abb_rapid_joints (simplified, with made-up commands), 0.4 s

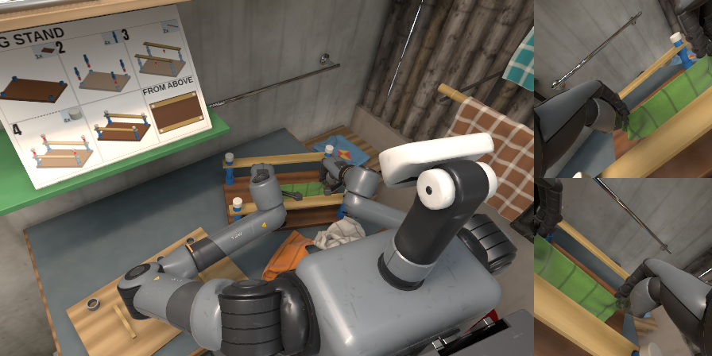R joints 8 49 -35 131 -4 -73 63, 531 -192 936, 31 -3 -95, 95 -9 31, 0, tips 15 39 122, 24 49 124, 6 49 124, -13 48 121. L joints 41 43 -63 118 5 -67 69, 562 1 934, 30 -9 -95, -91 27 -31, 0, tips 17 -47 122, 25 -59 124, 6 -55 125, -13 -51 121. Torso joints 655. Base. Camera -119 312 1730, 64 -30 -71, -36 -93 7
T_ROB_R: MoveAbsJ [7.5,48.6,-34.9,131.5,-4.2,-73.2,62.9], v10, fine, tool0;
T_ROB_R: g_MoveTo 0.0;
T_ROB_R: Set_thumb [14.9,38.8,122.5];
T_ROB_R: Set_index [23.6,48.9,124.4];
T_ROB_R: Set_middle [5.6,49.2,124.0];
T_ROB_R: Set_ring [-12.6,47.7,121.2];
T_ROB_L: MoveAbsJ [40.6,42.9,-63.5,118.4,4.6,-66.7,69.3], v10, fine, tool0;
T_ROB_L: g_MoveTo 0.0;
T_ROB_L: Set_thumb [16.8,-46.9,122.4];
T_ROB_L: Set_index [24.6,-58.6,123.8];
T_ROB_L: Set_middle [5.6,-54.7,125.0];
T_ROB_L: Set_ring [-13.0,-51.4,121.3];
Set_torso [654.5];
Set_base [0.0,0.0,0.0];

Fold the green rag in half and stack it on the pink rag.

T_ROB_R: MoveAbsJ [7.3,48.6,-35.0,131.6,-4.4,-73.3,63.0], v10, fine, tool0;
T_ROB_R: Set_thumb [20.7,65.2,110.3];
T_ROB_R: Set_index [22.7,31.3,116.5];
T_ROB_R: Set_middle [5.6,41.9,120.2];
T_ROB_R: Set_ring [-12.9,47.6,121.2];
T_ROB_L: MoveAbsJ [40.4,42.9,-63.6,118.5,4.4,-66.6,69.4], v10, fine, tool0;
T_ROB_L: g_MoveTo 0.3;
T_ROB_L: Set_thumb [20.8,-71.8,109.4];
T_ROB_L: Set_index [23.0,-45.5,118.7];
T_ROB_L: Set_middle [5.6,-44.3,120.7];
T_ROB_L: Set_ring [-12.7,-51.4,121.3];
